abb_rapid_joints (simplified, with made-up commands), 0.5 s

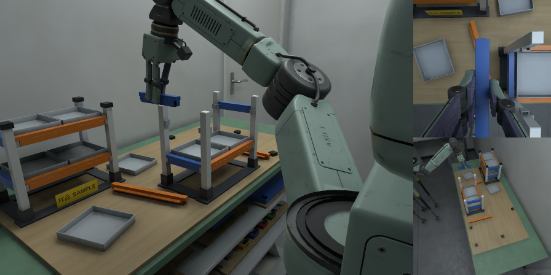R joints 63 115 -66 60 101 -108 6, 762 -275 329, 25 0 -97, -2 -100 -1, 15. Torso joints 613. Base. Camera 203 256 461, 57 -76 -31, -80 -60 -1
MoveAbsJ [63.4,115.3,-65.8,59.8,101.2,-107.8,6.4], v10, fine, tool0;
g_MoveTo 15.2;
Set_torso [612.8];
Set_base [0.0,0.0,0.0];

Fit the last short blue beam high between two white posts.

MoveAbsJ [63.5,113.5,-68.6,47.8,97.5,-106.5,-8.4], v200, fine, tool0;
g_MoveTo 7.4;
Set_base [0.0,0.1,0.0];
